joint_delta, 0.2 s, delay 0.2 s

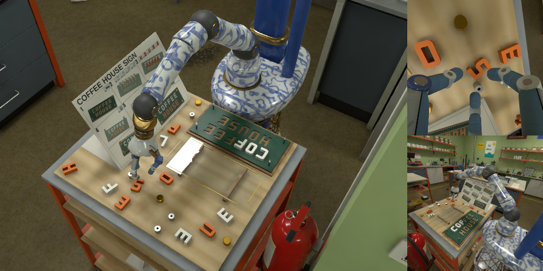R joints 10 41 11 71 -6 51 50, 691 -32 85, 28 3 -96, 61 -78 16, 41, tips 0 -29 147, 25 15 146, -24 14 146. Torso joints 485. Base. Camera 1211 525 1209, -53 -32 -79, -54 84 1

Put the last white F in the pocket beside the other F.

R456634393276498523722501t500500500i500500500m500500500 B500500500
